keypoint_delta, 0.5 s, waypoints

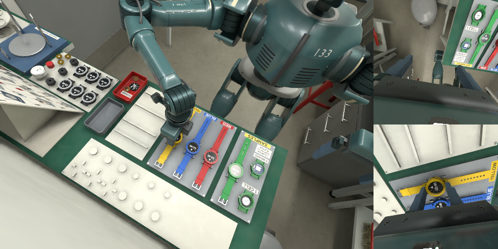R 15 590 267, -1 100 1, 48 0 87, 47. L 428 443 132, 0 100 0, -86 0 51, 110. Base. Camera 622, 8 88 46, 100 -9 0

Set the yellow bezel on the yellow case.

R500507501502500504497500495
